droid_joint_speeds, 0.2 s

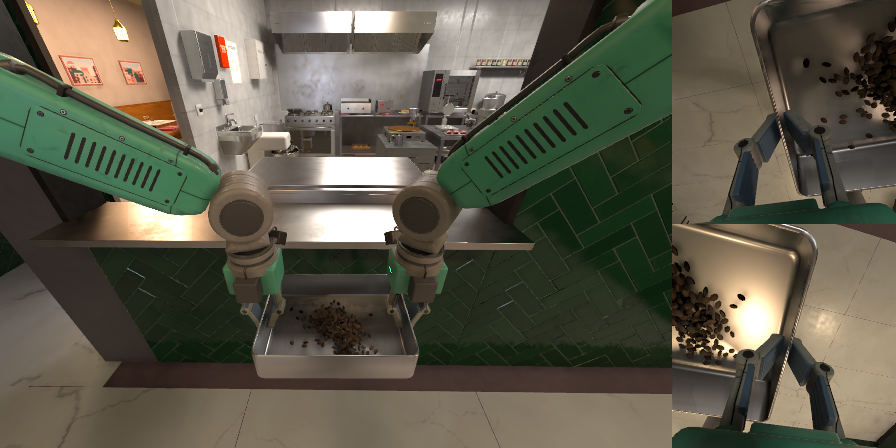R joints 144 5 33 115 -35 -41 53, 419 -117 1082, 0 1 -100, 0 -100 -1, 4. L joints 133 18 48 115 -58 -54 71, 417 120 1083, 1 0 -100, 0 -100 0, 4. Torso joints 409. Base. Head 0 30. Camera 134 1 1437, 86 0 -50, 0 -100 0

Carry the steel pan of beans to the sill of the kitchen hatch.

[0.01, 0.00, 0.00, 0.01, 0.00, 0.00, 0.01, 1.00, 0.01, 0.00, 0.00, 0.01, 0.00, 0.00, 0.01, 1.00, 0.000, 0.293, -0.003, -0.01, 0.00, 0.00]
